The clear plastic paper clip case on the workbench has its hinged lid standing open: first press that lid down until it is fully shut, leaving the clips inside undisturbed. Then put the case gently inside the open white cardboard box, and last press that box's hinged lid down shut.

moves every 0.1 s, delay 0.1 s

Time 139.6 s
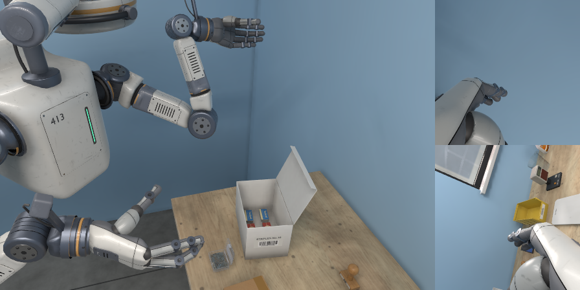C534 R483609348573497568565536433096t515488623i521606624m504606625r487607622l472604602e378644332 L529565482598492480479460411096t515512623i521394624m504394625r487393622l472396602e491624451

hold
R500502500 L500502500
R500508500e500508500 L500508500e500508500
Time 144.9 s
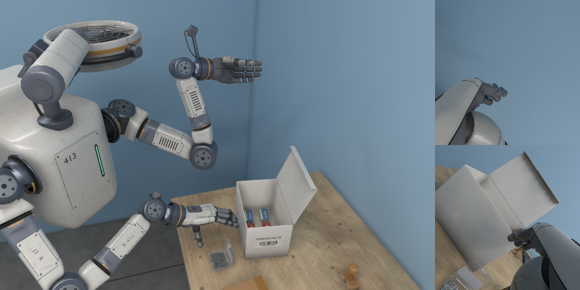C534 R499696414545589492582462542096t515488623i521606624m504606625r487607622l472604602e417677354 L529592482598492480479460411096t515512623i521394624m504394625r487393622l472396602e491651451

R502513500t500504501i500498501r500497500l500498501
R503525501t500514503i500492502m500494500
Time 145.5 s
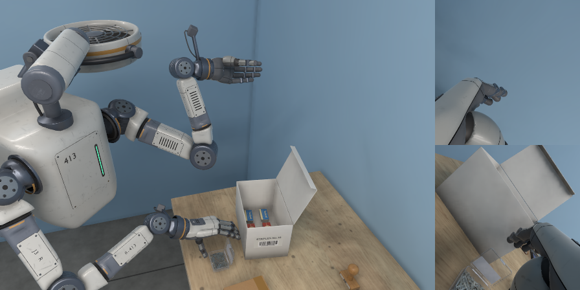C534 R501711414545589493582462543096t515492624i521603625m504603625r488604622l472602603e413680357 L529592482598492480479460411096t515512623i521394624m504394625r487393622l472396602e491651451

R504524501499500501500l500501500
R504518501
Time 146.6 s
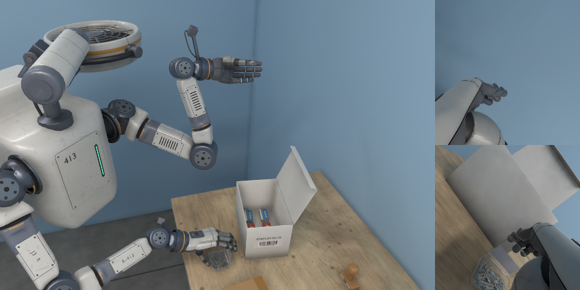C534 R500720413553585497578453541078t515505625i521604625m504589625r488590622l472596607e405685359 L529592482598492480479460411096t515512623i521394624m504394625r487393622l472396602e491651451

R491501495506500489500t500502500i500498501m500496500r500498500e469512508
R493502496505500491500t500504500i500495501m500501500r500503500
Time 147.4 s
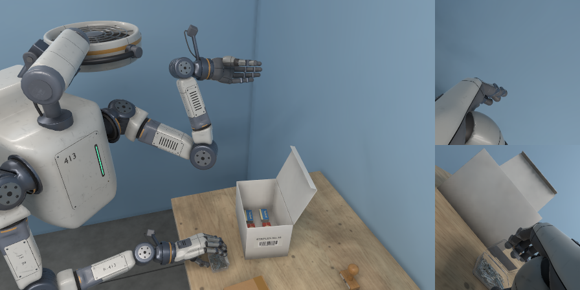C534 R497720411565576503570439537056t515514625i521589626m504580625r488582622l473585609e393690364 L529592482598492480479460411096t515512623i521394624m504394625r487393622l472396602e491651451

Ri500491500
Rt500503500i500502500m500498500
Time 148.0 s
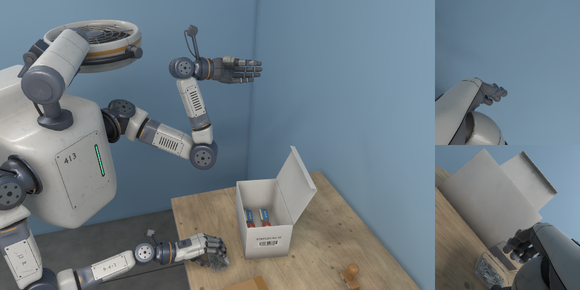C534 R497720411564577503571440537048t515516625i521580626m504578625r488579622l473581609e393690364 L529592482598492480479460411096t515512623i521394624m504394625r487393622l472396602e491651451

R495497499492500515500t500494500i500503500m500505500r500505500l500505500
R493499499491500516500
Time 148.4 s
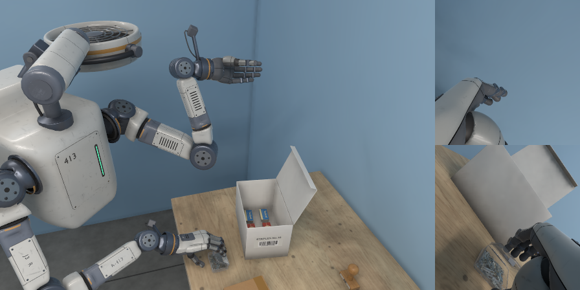C534 R494720410546588493581461543057t515511625i521583626m504583625r488584622l472586609e403684355 L529592482598492480479460411096t515512623i521394624m504394625r487393622l472396602e491651451

R493498495492500516500
R495494492492500515500
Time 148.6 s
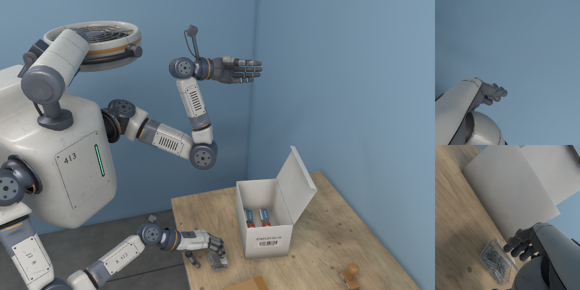C534 R492720409535593487585474545058t515511625i521583626m504583625r488584622l472586609e408682354 L529592482598492480479460411096t515512623i521394624m504394625r487393622l472396602e491651451

R495498493494499513500
R494507496496500509500e511493499
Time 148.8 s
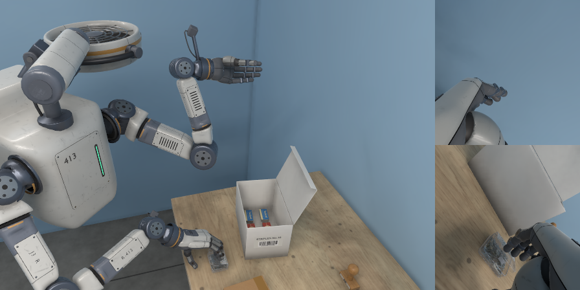C534 R490719407525595482587486546058t515511625i521583626m504584625r488584622l472586609e412679353 L529592482598492480479460411096t515512623i521394624m504394625r487393622l472396602e491651451

R495514498497500505500
R496517499
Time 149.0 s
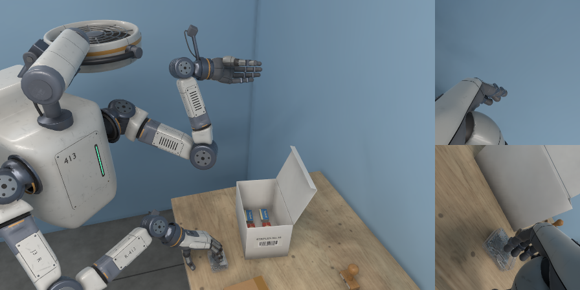C534 R489720407521596479588491547058t515511625i520584626m504584625r488584622l472586609e415677352 L529592482598492480479460411096t515512623i521394624m504394625r487393622l472396602e491651451

R496519498i502500500
Ri502500500
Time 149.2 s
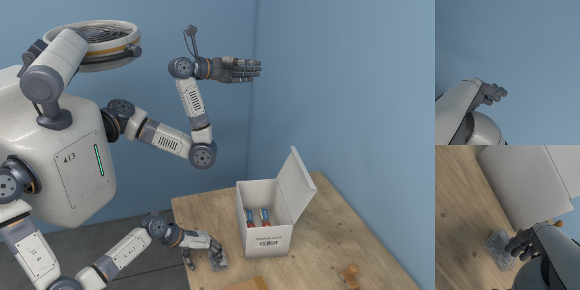C534 R489721407522595480587490547058t515511625i518584625m504584625r488584622l472586609e414678352 L528592482598492480479460411096t515512623i521394624m504394625r487393622l472396602e491651451

R498510498
R500501498
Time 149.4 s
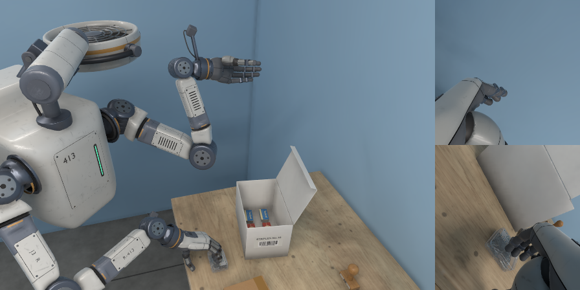C534 R489721407523595480587489547059t515510625i518584625m504584625r488584622l472586609e414678352 L528592482598492480479460411096t515512623i521394624m504394625r487393622l472396602e491651451

R501494499i503498501
R502488500i503497500
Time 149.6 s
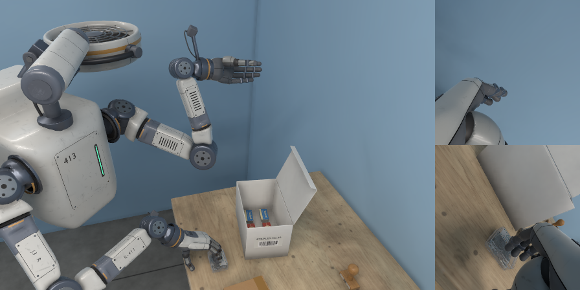C534 R489721406520596479588492547059t515510625i520585625m504584625r488584622l472586609e414677352 L529593482598492480479460411096t515512623i521394624m504394625r487393622l472396602e491651451

R501488500
R500494500i500500499
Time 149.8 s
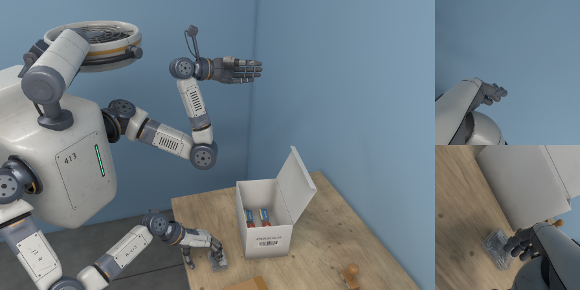C534 R489718407519596479588493547058t515510625i522583625m504584625r488584622l472586609e416677352 L529593482598492480479460411096t515512623i521394624m504394625r487393622l472396602e491651451

Ri499501500
hold
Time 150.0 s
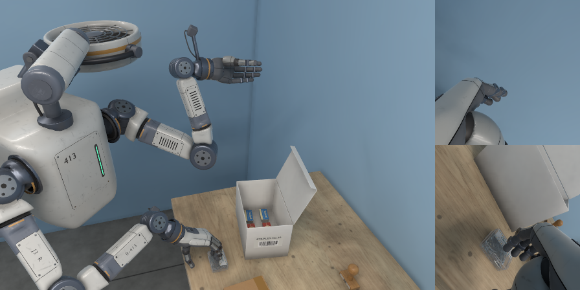C534 R489717407519596479588493547058t515510625i522583625m504584625r488584622l472586609e416676352 L529592482598492480479460411096t515512623i521394624m504394625r487393622l472396602e491651451

hold
R499488497
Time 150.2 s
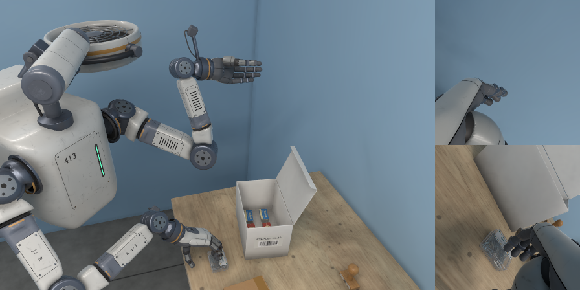C534 R489717407519596478588493547058t515510625i521584625m504584625r488584622l472586609e416676352 L529592482598492480479460411096t515512623i521394624m504394625r487393622l472396602e491651451

R497471494
R493461487
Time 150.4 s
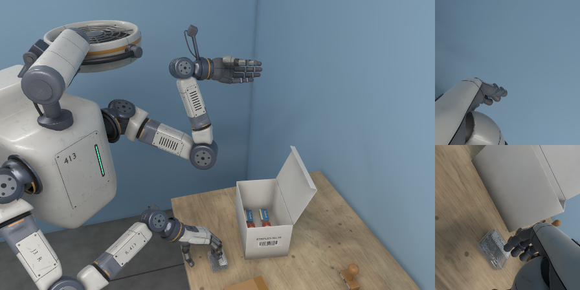C534 R489713406519596478588493547058t515510625i521584625m504584625r488584622l472586609e416676351 L529592482598492480479460411096t515512623i521394624m504394625r487393622l472396602e491651451

R488460480
R483468471
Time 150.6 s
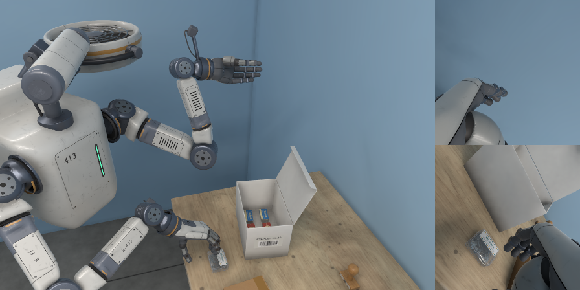C534 R487705402519596479588493547058t515510625i521584625m504584625r488584622l472586609e417673348 L529592482598492480479460411096t515512623i521394624m504394625r487393622l472396602e491651451

R479478462e478485466
R476488457e467484463
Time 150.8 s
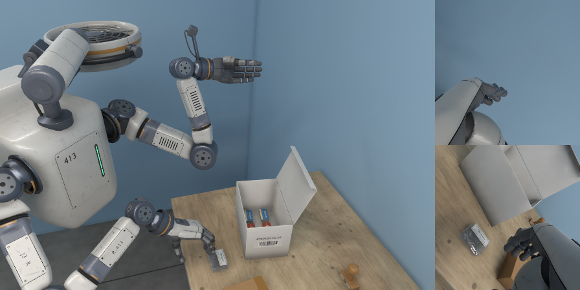C534 R482698396519596479588493547058t515510625i521584625m504584625r488584622l472586609e415671343 L529592482598492480479460411096t515512623i521394624m504394625r487393622l472396602e491651451

R475493455e459484464
R477496460e460484471
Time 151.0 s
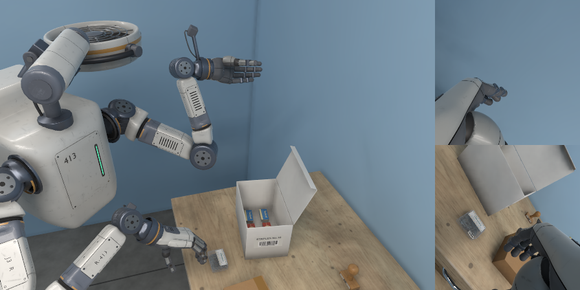C534 R477696386519596479588493547058t515510625i521584625m504584625r488584622l472586609e408667335 L529592482598492480479460411096t515512623i521394624m504394625r487393622l472396602e491651451

R482497468e467484478
R489498481
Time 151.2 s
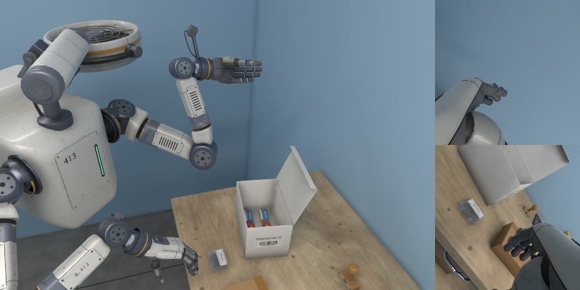C534 R472695377519596479588493547058t515510625i521584625m504584625r488584622l472586609e398664328 L529592482598492480479460411096t515512623i521394624m504394625r487393622l472396602e491651451

R496500492
hold
